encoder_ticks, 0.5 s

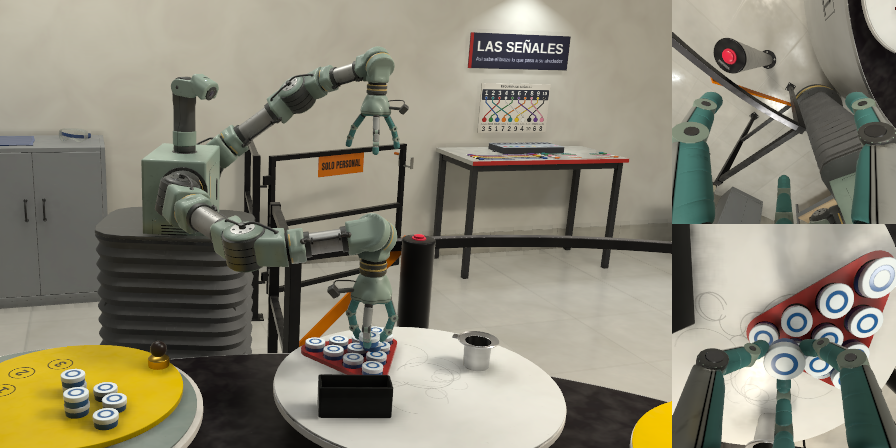R joints 78 60 -66 66 -144 124 62, 525 -535 172, 0 0 -100, 21 98 0, 40, tips 0 -28 146, 25 14 146, -25 14 146. L joints 131 5 -117 40 -101 139 -112, 560 102 501, 0 0 -100, 0 -100 0, 142, tips 0 82 147, 71 -41 147, -71 -41 147. Torso joints 335. Base. Camera 394 -2067 837, 3 97 -26, 100 -2 4
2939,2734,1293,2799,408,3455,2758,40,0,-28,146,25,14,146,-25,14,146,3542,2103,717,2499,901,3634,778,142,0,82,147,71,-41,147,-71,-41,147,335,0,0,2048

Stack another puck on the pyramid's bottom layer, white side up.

2888,2734,1315,2806,423,3407,2788,25,0,-17,143,12,5,141,-10,6,141,3542,2103,717,2498,901,3634,778,142,0,82,147,71,-41,147,-71,-41,147,335,0,0,2048
